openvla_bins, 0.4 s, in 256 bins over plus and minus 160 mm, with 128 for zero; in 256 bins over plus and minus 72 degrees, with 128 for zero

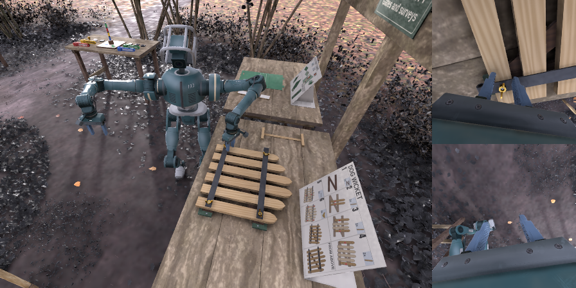R -666 -64 1195, -2 73 68, -100 -1 -2, 64. L 84 18 1247, -2 73 69, -65 51 -56, 36. Base. Camera 922, 2 -73 -68

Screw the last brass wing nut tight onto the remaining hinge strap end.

128 128 128 128 128 128 149 112 123 140 128 128 128 83 128 128 128
